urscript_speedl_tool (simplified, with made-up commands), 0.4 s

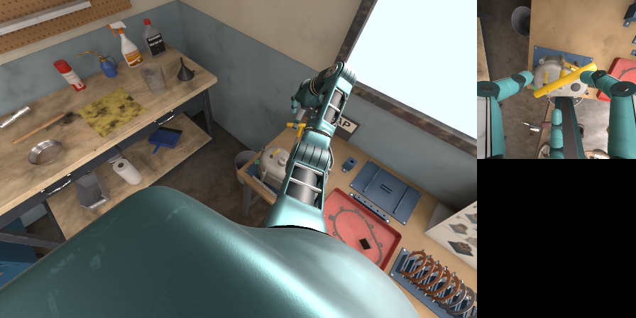R 245 571 529, -1 100 0, 44 0 -90, 79, tips 0 -48 152, 42 24 153, -42 24 153. Base. Camera 889, 0 86 52, 100 0 0

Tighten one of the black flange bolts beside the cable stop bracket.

speedl(in_tool([0.019, -0.031, 0.061, -0.01, 0.02, 0.00]), a=5)
rq_move(121)
set_thumb([0.000, 0.003, 0.003])
set_index([-0.002, -0.001, 0.000])
set_middle([0.003, 0.000, 0.000])
set_base([0.000, 0.000, 0.000])
